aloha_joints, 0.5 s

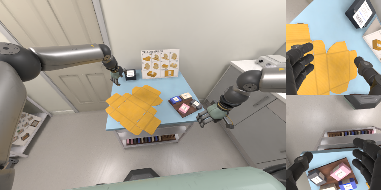R joints -19 120 -2 129 -54 9 46, 368 -418 170, 0 0 -100, 0 100 0, 77, tips 0 -49 145, 23 45 146, 0 45 146, -23 45 146. L joints 106 17 -119 70 -49 3 -80, 767 98 223, 48 -12 -87, 56 -72 41, 78, tips 0 50 146, 23 -46 147, 0 -46 147, -23 -46 147. Torso joints 829. Base. Head -6 47. Camera 135 -10 695, 68 -7 -73, -10 -99 0
[1.850, 0.294, -2.080, 1.224, -0.862, 0.047, -1.399, 0.62, 0.000, 0.050, 0.146, 0.023, -0.046, 0.147, 0.000, -0.046, 0.147, -0.023, -0.046, 0.147, -0.337, 2.103, -0.028, 2.246, -0.948, 0.153, 0.810, 0.61, 0.000, -0.049, 0.145, 0.023, 0.045, 0.146, 0.000, 0.045, 0.146, -0.023, 0.045, 0.146, 0.829, 0.000, 0.000, 0.000, -0.101, 0.819]

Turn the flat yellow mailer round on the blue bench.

[1.771, 0.236, -2.072, 0.961, -0.782, 0.005, -1.358, 0.63, 0.000, 0.050, 0.145, 0.023, -0.047, 0.147, 0.000, -0.047, 0.147, -0.023, -0.047, 0.147, -0.334, 2.102, -0.030, 2.248, -0.949, 0.152, 0.810, 0.63, 0.000, -0.050, 0.144, 0.023, 0.048, 0.146, 0.000, 0.048, 0.146, -0.023, 0.048, 0.146, 0.829, 0.000, 0.000, 0.000, -0.101, 0.819]
